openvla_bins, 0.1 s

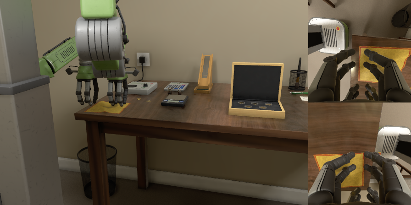R -146 -3 1167, 1 98 22, -21 22 -95, 20, tips 18 -18 147, 18 18 147, -18 18 146, -18 -18 147. L -274 -7 1182, 0 98 22, 22 -21 95, 20, tips 18 18 147, 18 -18 147, -18 -18 147, -18 18 147. Camera 1113, -2 -96 -28

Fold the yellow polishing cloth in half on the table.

124 129 128 128 128 128 41 128 128 128 128 128 128 128 128 128 128 128 128 129 129 130 128 129 127 40 128 128 128 128 128 128 128 128 128 128 128 128
